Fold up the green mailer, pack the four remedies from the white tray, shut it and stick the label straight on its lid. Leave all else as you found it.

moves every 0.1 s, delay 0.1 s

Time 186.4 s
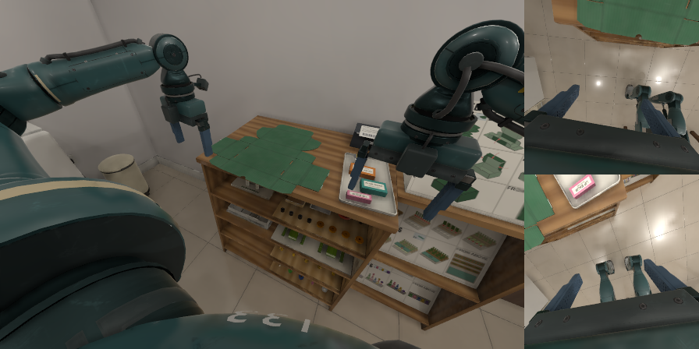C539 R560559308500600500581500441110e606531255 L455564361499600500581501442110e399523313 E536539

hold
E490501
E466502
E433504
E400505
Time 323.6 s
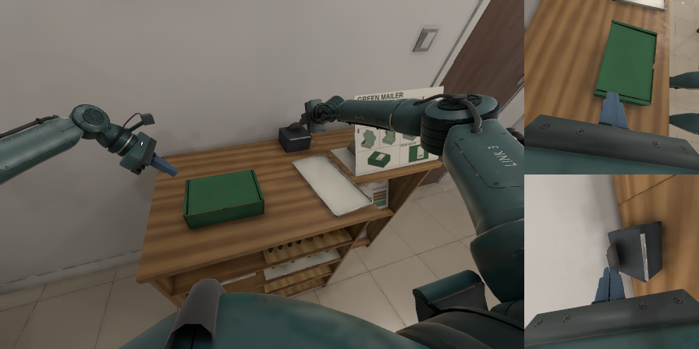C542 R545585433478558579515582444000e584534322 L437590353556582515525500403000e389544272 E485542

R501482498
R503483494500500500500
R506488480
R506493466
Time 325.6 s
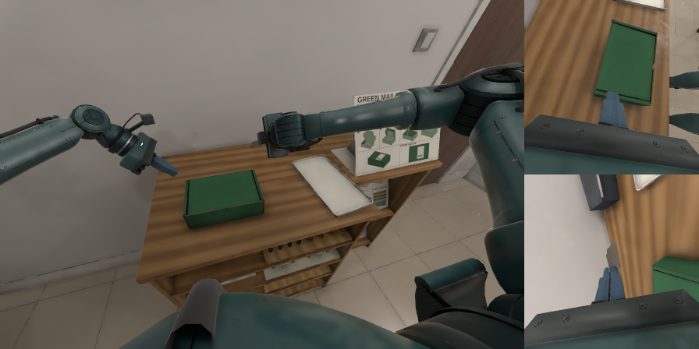C542 R504576379479557579515582445000e586524320 L437590353556582514525500403000e389544272 E485542

R467500470e467491508
R468500470
R468500470499501500500
R468501470
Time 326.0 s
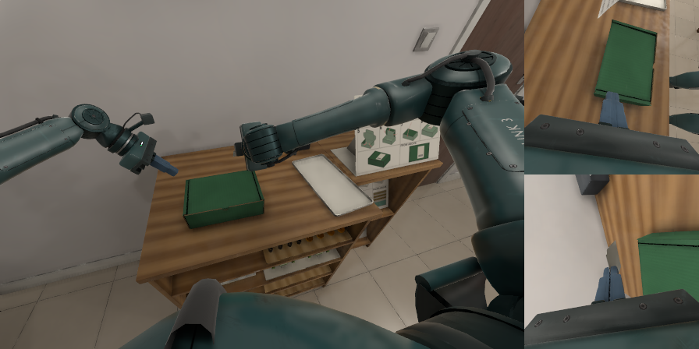C542 R490576366479557579515582445000e573521324 L437589353556582515525500403000e389544272 E485542

R468501471500500500500
R469502472
R478504480
R487506488
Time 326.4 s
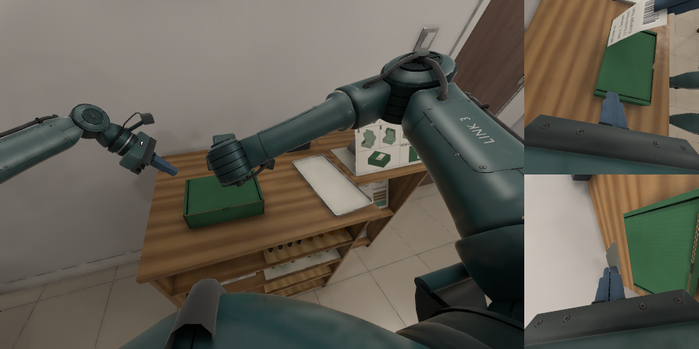C542 R476576353479558579514582444000e557522326 L437589353556582515525500403000e389544272 E485542

R495510495
R498512498
R500508499
R500503500
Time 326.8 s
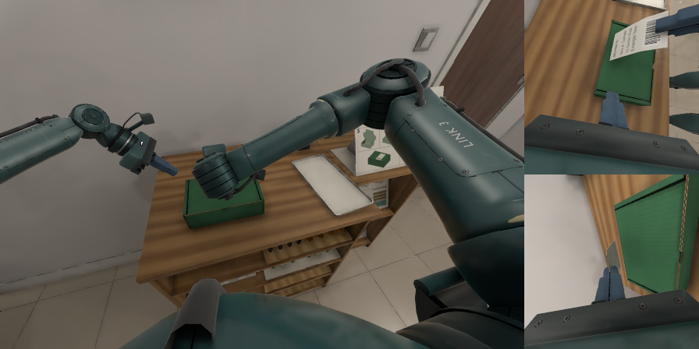C542 R473581350479558579514582444000e552525326 L437589353556582515525500403000e389544272 E485542

Re498496499
hold
hold
R500506500
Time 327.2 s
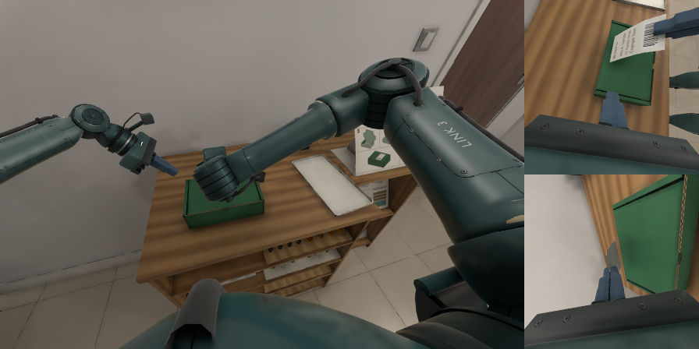C542 R473581350479557579514582444000e552524326 L437590353556582515525500403000e389544272 E485542

R500511500
R500514500
R500514499
R502515494
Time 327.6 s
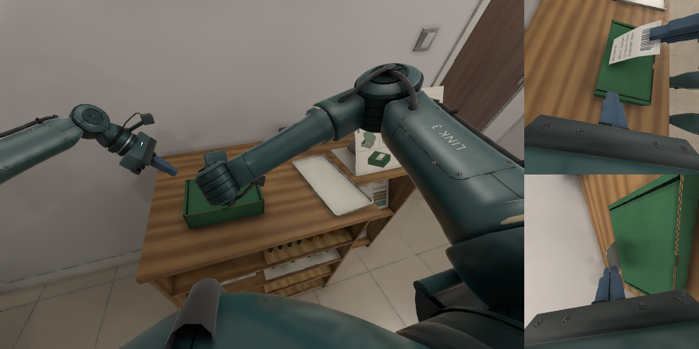C542 R473586350479558579514582444000e551527326 L437590353556582515525500403000e389544272 E485542

R503515490 L503501501
R503516489 L517504505
R503516490 L532508509
R503518491 L540509511e519502518
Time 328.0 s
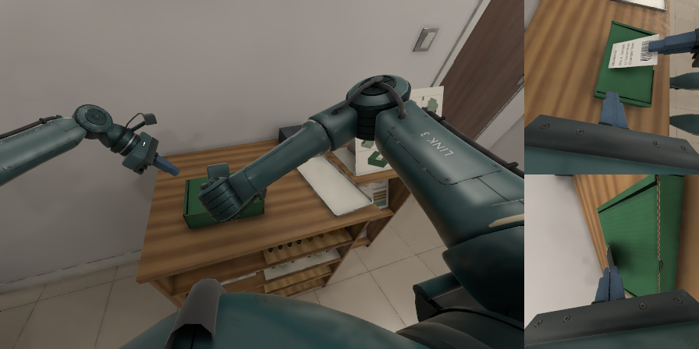C542 R474591346479557579514582445000e550530327 L440590354556582515525500403000e390544273 E485542

R502518492 L541509511e521501519
R501515494 L540510511e522502518
R501512496 L538513511500500500500
R500506499 L533516510
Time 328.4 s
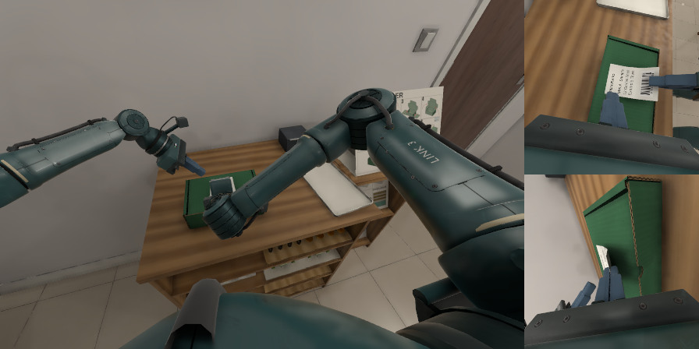C542 R474599343479557579514582444000e548535327 L458595358556582514525500403000e399546281 E485542

R500503500 L526520507
L515518504
R500500500 L504512501
L499509500
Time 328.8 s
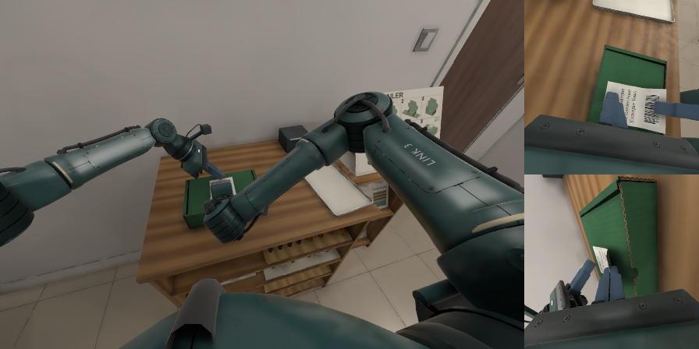C542 R474601343479557579514582444000e547536327 L469603362556582514525500403000e407550286 E485542

R500499500500500500514 L500508500
R500498502500500500513
R500496502 L500504500
R501497498
